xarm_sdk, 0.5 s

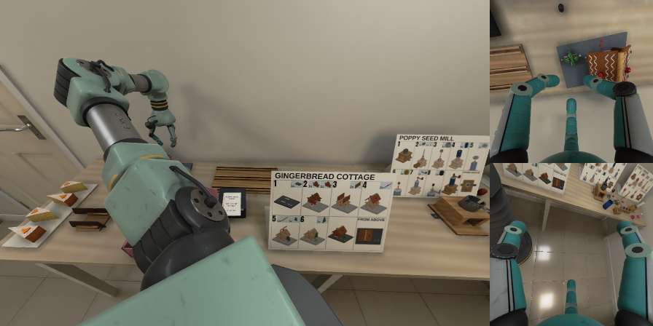R 234 -398 1253, 59 48 -65, 63 -78 0, 142, tips 0 -82 147, 71 41 147, -71 41 147. L 49 783 1046, -9 -3 -100, -99 10 8, 44, tips 0 31 146, 26 -15 147, -26 -15 146. Base. Head 62 40. Camera 60 76 1445, 36 68 -64, 88 -47 0
right.set_servo_cartesian([233.8, -398.4, 1253.0, 179.9, -49.3, 39.2])
right.set_gripper_position(850)
right.move_thumb(0.0, -81.8, 146.7)
right.move_index(70.7, 40.8, 146.7)
right.move_middle(-70.7, 40.8, 146.7)
left.set_servo_cartesian([48.9, 783.1, 1046.3, 175.2, -2.4, -95.4])
left.set_gripper_position(265)
left.move_thumb(0.0, 30.5, 146.5)
left.move_index(26.0, -14.9, 146.6)
left.move_middle(-26.1, -15.0, 146.4)
base.move(0.0, 0.0, 0.0)
head.move(62.1, 40.1)

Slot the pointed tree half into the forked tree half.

right.set_servo_cartesian([233.8, -398.1, 1253.1, 179.9, -49.3, 39.3])
left.set_servo_cartesian([49.8, 784.1, 1062.4, 175.2, -2.6, -95.4])
left.set_gripper_position(266)
left.move_thumb(0.0, 30.6, 146.5)
left.move_index(26.0, -15.0, 146.6)
left.move_middle(-26.2, -14.9, 146.3)
